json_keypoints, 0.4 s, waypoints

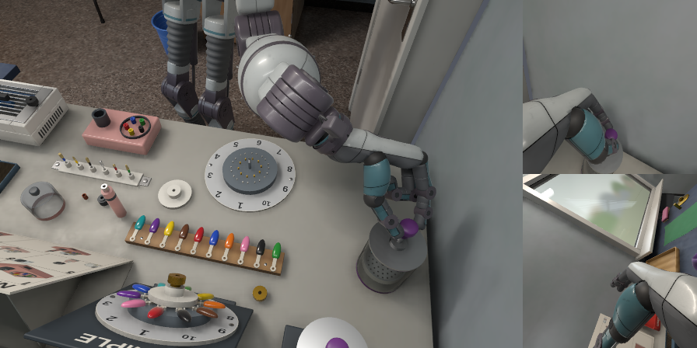R 657 -81 360, 69 73 5, 73 -68 -12, 119, tips 21 -14 152, 30 130 154, 6 130 155. L 494 847 184, 41 59 -69, 82 -57 0, 9, tips 22 -37 152, 23 -78 154, 9 -56 79. Base. Camera 833 797 670, -50 -31 -81, -53 85 0
{"right": {"points": [574.3, -167.9, 354.4, 606.2, -33.7, 368.9, 707.0, -127.8, 351.6], "thumb": [21.3, -13.6, 151.9], "index": [29.9, 129.6, 153.6], "middle": [5.7, 130.2, 154.5]}, "left": {"points": [444.2, 775.4, 267.4, 505.4, 838.3, 184.3, 481.6, 854.7, 184.3], "thumb": [22.2, -37.4, 152.4], "index": [23.5, -77.8, 154.1], "middle": [9.0, -55.6, 78.5]}, "base": [0.0, 0.0, 0.000]}

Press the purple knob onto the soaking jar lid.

{"right": {"points": [574.2, -168.0, 354.0, 606.1, -33.9, 368.5, 706.9, -128.0, 351.2]}, "left": {"points": [444.2, 775.5, 252.0, 501.7, 840.9, 168.9, 485.2, 852.3, 168.9], "thumb": [26.8, -62.2, 144.5], "index": [27.4, -53.9, 146.1], "middle": [8.9, -55.6, 78.4]}}
